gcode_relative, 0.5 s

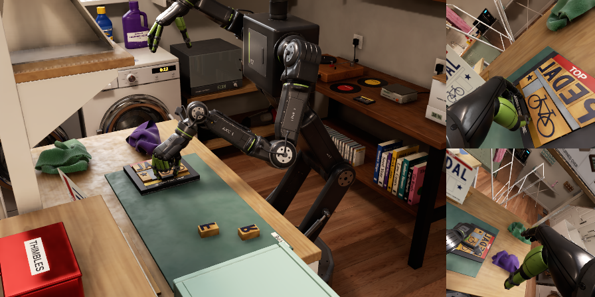R 425 52 398, 0 0 -100, 100 0 0, 96, tips 15 -12 123, 21 106 124, 4 106 125, -13 107 122, -28 104 102. L 511 235 43, 2 2 -100, -99 -14 -3, 24, tips 16 -19 124, 16 -72 125, 7 -45 63, -10 -43 56, -22 -42 51. Base. Camera 790 1551 788, -30 -84 -44, -94 34 -2

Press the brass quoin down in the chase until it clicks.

T2 G91 G1 X-0.1 Y-0.6 Z11.7 A0.0 B0.0 C0.0 S15.2
T2 M100 (thumb) -1.1 -6.7 0.4
T2 M100 (index) -1.0 5.0 0.3
T2 M100 (middle) 0.0 1.8 11.5
T2 M100 (ring) 0.3 3.6 10.4
T2 M100 (little) 0.3 1.6 7.3
